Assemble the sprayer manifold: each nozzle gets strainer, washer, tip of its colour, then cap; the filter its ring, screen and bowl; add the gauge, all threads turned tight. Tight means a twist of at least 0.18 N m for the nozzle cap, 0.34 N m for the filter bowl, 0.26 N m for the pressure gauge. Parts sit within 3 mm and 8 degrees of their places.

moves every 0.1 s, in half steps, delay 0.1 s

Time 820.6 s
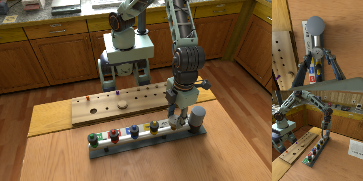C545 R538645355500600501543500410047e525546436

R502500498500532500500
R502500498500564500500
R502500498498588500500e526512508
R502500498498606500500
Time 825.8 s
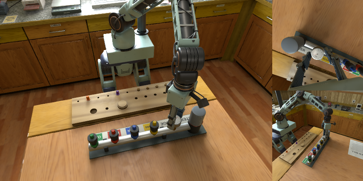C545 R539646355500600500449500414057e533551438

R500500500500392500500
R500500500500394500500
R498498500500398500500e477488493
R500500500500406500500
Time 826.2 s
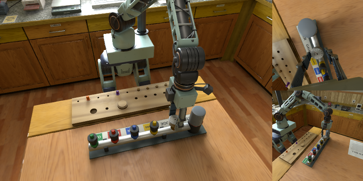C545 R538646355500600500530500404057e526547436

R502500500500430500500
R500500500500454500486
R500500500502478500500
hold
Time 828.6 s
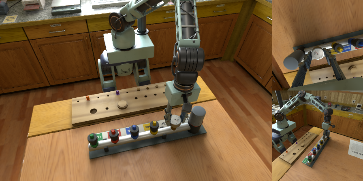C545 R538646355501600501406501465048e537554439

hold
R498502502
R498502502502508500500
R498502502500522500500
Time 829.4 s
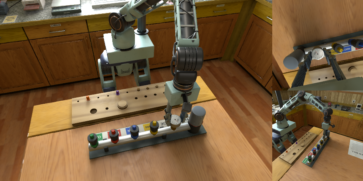C545 R538646355501600500403501476047e536553439

hold
R498500502500502500490
hold
hold
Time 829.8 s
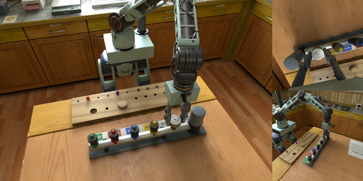C545 R538646355501600500403501478047e537553439

R498500502500510500500
R498500502500518500500
R498500502502518500500e510512500
R498500502502514500500
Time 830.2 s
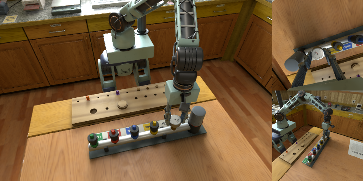C545 R538646355501600500401501485047e537553439

hold
R498500502500504500500
hold
hold
R498500502500510500500
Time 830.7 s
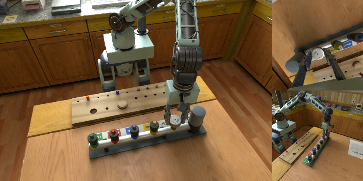C545 R538646355501600500401501489047e538555440

R498500502500518500500
R498500502502518500500
R498500502502516500500
hold
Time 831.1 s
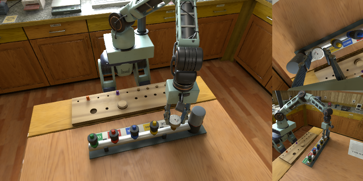C545 R538646355501600500400501497047e539555439

R498500500500510500500
hold
hold
R498500500500506500510
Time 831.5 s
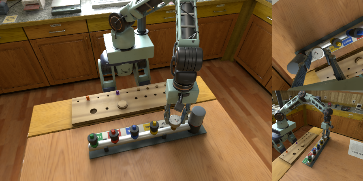C545 R538646355501600501400501500047e539555439

hold
hold
hold
hold
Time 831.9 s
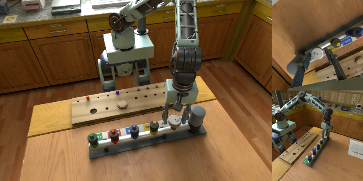C545 R538646355501600501400501502057e539555439

R502500500
hold
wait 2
R500482500
R500462500
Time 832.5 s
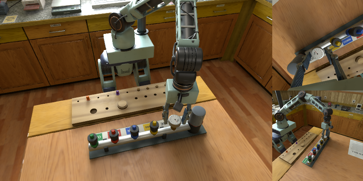C545 R538646355501600501400501503057e539555439

R497444505
R493438517
R484438541
R474444567e490446564
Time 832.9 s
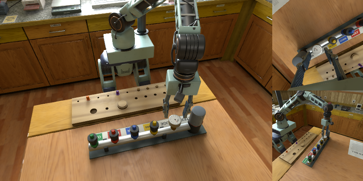C545 R537635356501600501400501502057e536550442

R469456576
R472466569
R478476552
R485484535
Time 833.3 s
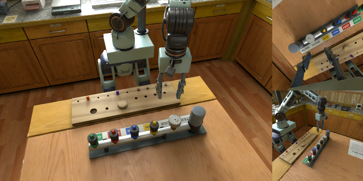C545 R531625371502600500400502503057e532538457

R494494515
hold
R500502500
hold
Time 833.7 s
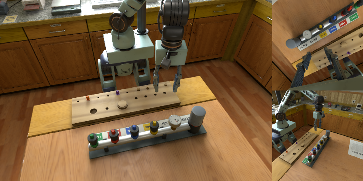C545 R529623376501600500400501502057e530535461

R500498500500502502507
R504494497500516502500
R511492494500530500500
R534490483500548500500
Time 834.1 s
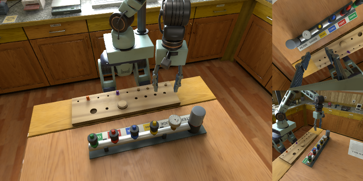C545 R529622376501600501400500508064e531535461

R559488473500562500500e544542481
R581494461500566500500e550556470
R592500454500566500500e547564461
R590516454500576500500
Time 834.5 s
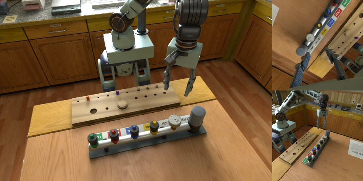C545 R541620370501600501413500549064e539544457

R583530459498586500500
R558540471498580498500
R536546482498570498500
R517540489500552498500e517532493
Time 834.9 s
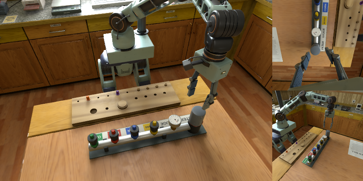C545 R559625362500600501455499589064e547558448

R506528497500532498500e514522498
R500514498500516498500
hold
hold
